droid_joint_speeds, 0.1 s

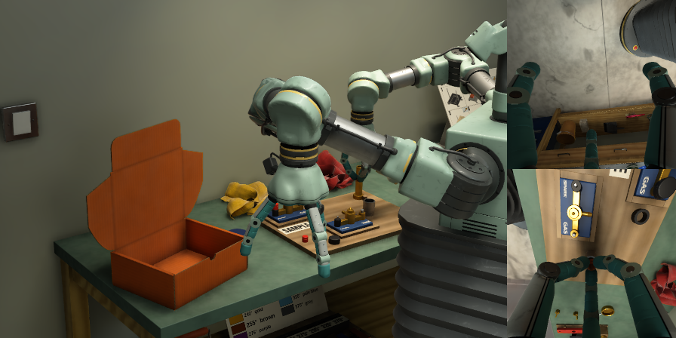R joints 108 51 -111 107 -111 96 -109, 474 -282 140, 0 0 -100, 68 -73 0, 7, tips 0 -12 146, 10 5 146, -10 6 146. L joints 113 20 62 105 18 128 91, 183 581 335, 0 0 -100, 0 -100 0, 142, tips 0 82 147, 71 -41 147, -71 -41 147. Torso joints 393. Base. Camera -419 1669 913, 50 -80 -33, -85 -53 0

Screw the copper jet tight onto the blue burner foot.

[-0.10, -0.40, -0.09, 0.16, 0.00, -0.28, -1.46, 1.00, 0.000, 0.000, 0.000, 0.000, 0.000, 0.000, 0.000, 0.000, 0.000, 0.00, 0.00, 0.00, 0.00, 0.00, 0.00, 0.00, 0.00, 0.000, 0.000, 0.000, 0.000, 0.000, 0.000, 0.000, 0.000, 0.000, 0.000, 0.000, 0.000, 0.00]
